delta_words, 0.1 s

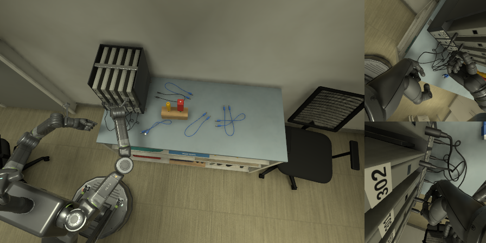R -484 1210 562, -80 29 53, 31 95 -6, 0, tips 17 37 105, 19 52 107, 6 45 63, -10 42 56, -22 41 51. L -546 1194 429, 96 22 -18, 13 -91 -40, 12, tips 17 -28 107, 18 -66 108, 7 -44 74, -10 -40 66, -22 -40 59. Base. Camera 1354, 1 93 36, 100 -1 0

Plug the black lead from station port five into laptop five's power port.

R up 1 away 6 tipaway 0t502511494i502490493m500500500r500499500l500500500 L away 1 tipaway 0 open 1t500500500i500500500m500500500r500500500l501500499 B500500500
